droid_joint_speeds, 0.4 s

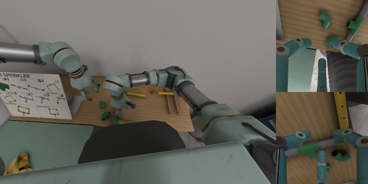R joints 73 5 -87 107 -146 119 125, 369 60 77, -1 0 -100, -44 90 0, 49, tips 0 -32 147, 28 16 147, -28 16 146. L joints 119 42 -127 118 -100 78 -16, 437 221 175, 0 0 -100, 50 -87 0, 46, tips 0 31 146, 27 -15 147, -27 -15 146. Torso joints 375. Base. Head -7 53. Camera 100 -7 601, 60 -7 -80, -12 -99 0

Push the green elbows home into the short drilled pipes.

[0.06, -0.11, 0.02, -0.32, 0.05, -0.05, 0.50, 0.66, 0.000, 0.000, 0.000, 0.000, 0.000, 0.000, 0.000, 0.000, 0.000, 0.01, 0.00, 0.00, 0.00, 0.00, 0.01, 0.00, 0.68, 0.000, 0.000, 0.000, 0.000, 0.000, 0.000, 0.000, 0.000, 0.000, -0.003, 0.000, 0.000, 0.000, 0.00, 0.00]
